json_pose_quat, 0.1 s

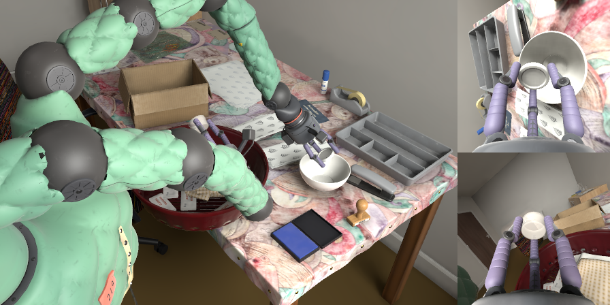R 256 414 263, -65 68 34, 72 69 1, 42. L 590 556 108, 65 3 -76, -33 -89 -32, 52. Camera 447 -467 886, -11 78 -61, 99 14 1
{"right": {"position": [0.256, 0.414, 0.263], "rotation": [0.751, -0.222, -0.530, -0.325], "gripper": 0.042}, "left": {"position": [0.590, 0.556, 0.108], "rotation": [0.097, -0.914, 0.216, -0.330], "gripper": 0.052}}

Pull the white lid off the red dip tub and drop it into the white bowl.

{"right": {"position": [0.256, 0.415, 0.263], "rotation": [0.751, -0.221, -0.530, -0.325], "gripper": 0.032}, "left": {"position": [0.599, 0.555, 0.083], "gripper": 0.042}}
